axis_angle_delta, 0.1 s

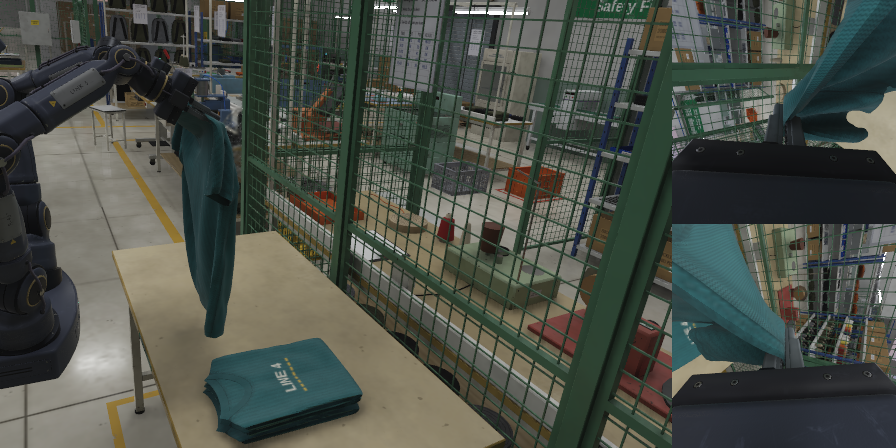R 506 -177 691, 87 0 -50, 50 0 87, 3. L 505 178 691, 87 0 -50, -50 0 -87, 3. Base. Camera 230 -1379 904, 43 83 -35, 90 -43 8

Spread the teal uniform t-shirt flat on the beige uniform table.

right position: 0.0 -0.4 0.0; rotation: 0.75 0.53 -0.39 0.1; gripper: 0.2
left position: -0.1 0.4 0.0; rotation: 0.81 0.15 -0.57 0.1; gripper: 0.2
